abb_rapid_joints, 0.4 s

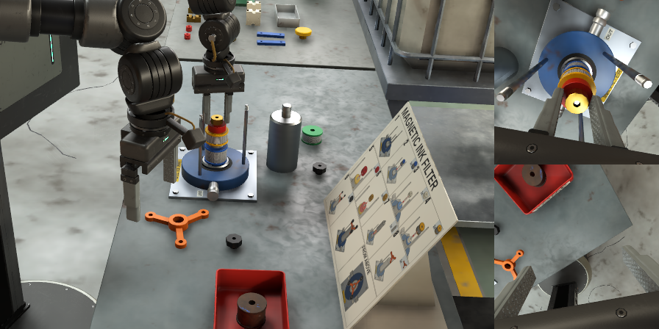R joints 132 24 -129 89 -72 38 148, 563 -266 283, 0 0 -100, 0 -100 0, 110. L joints 118 33 -116 122 -70 14 119, 455 231 155, 0 0 -100, -84 -54 0, 34. Torso joints 661. Base. Camera 1039 -1116 947, -30 80 -53, 92 38 5
T_ROB_R: MoveAbsJ [132.2,23.8,-129.2,89.0,-71.6,38.3,148.0], vmax, fine, tool0;
T_ROB_R: g_MoveTo 110.0;
T_ROB_L: MoveAbsJ [117.9,33.0,-115.8,121.9,-69.6,14.3,119.1], vmax, fine, tool0;
T_ROB_L: g_MoveTo 33.7;
Set_torso [660.7];
Set_base [0.0,0.0,0.0];

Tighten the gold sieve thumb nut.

T_ROB_R: MoveAbsJ [132.3,23.8,-129.2,88.9,-71.7,38.4,148.0], vmax, fine, tool0;
T_ROB_L: MoveAbsJ [117.0,33.5,-114.3,121.6,-70.7,14.4,152.0], vmax, fine, tool0;
